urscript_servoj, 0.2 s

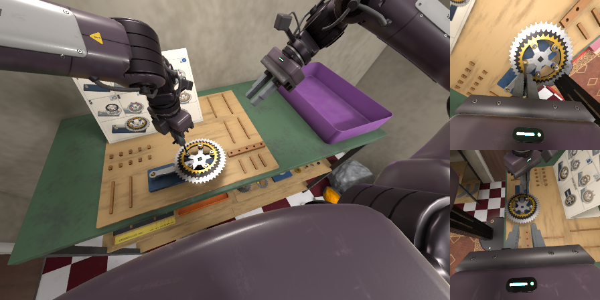R joints 122 75 -98 108 -75 50 49, 435 -218 1123, 0 71 -71, 100 0 0, 24. L joints 143 5 -132 104 -43 43 -44, 443 12 1015, -1 0 -100, -80 -60 0, 5. Torso joints 688. Base. Camera 123 -26 1387, 53 -19 -83, -33 -94 0
servoj([2.1230, 1.3017, -1.7157, 1.8807, -1.3163, 0.8746, 0.8590]) # right
rq_move(200) # right
servoj([2.4945, 0.0820, -2.2965, 1.8235, -0.7430, 0.7544, -0.7766]) # left
rq_move(242) # left
set_torso([0.688])
set_base([0.000, 0.000, 0.0000])

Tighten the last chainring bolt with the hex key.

servoj([2.4978, 0.0794, -2.3017, 1.8222, -0.7355, 0.7584, -0.8058]) # left
rq_move(255) # left
set_base([0.000, 0.000, 0.0001])
